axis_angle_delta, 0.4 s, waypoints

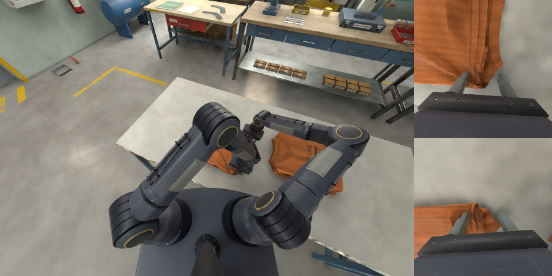R 502 -251 817, 5 10 -99, -42 -90 -12, 67. L 306 -160 817, 5 11 -99, -42 -90 -12, 67. Base. Head 0 58. Camera 41 -2 1578, 53 0 -85, 0 -100 0

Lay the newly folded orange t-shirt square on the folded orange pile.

right position: 0.2 0.5 -0.2; rotation: 0.91 0.40 0.05 0.1; gripper: 5.7
left position: 0.2 0.5 -0.2; gripper: 5.7
base: 0.0 0.0 0.0
head: -0.1 0.0
